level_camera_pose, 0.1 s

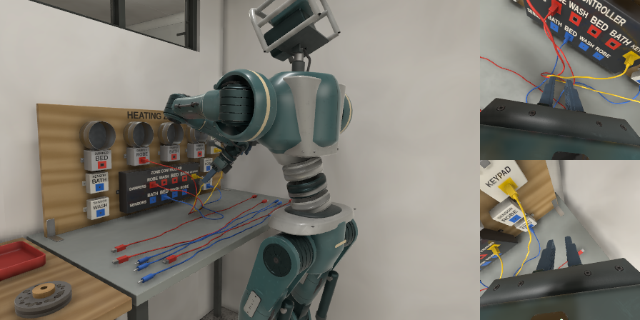R 24 153 1514, -30 82 48, 85 1 52, 21. L -134 240 1218, -64 75 14, 21 -1 98, 20. Base. Camera 1188, 0 13 99, 100 -2 0
R506538629470582548585501552021 L467560555436575514521499598020 B500500500

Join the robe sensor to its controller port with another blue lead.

R511542626477582552592501540021 L463562541435576503505500600020
